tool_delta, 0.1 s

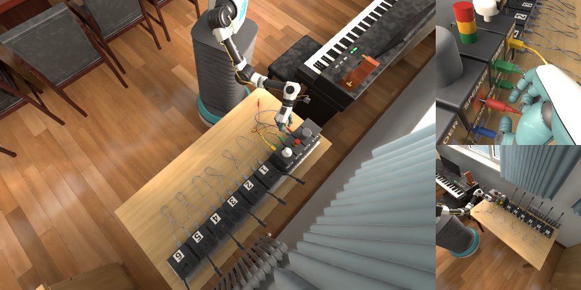R 393 1085 500, 37 85 -39, -72 0 -69, 11, tips 17 29 107, 17 65 108, 7 43 74, -10 40 66, -22 39 59. Base. Camera 1199, 0 94 35, 100 0 0

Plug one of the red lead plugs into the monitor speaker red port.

R500500500500500500495t501505500i501495500m500500500r500500500l500500500 B500500500
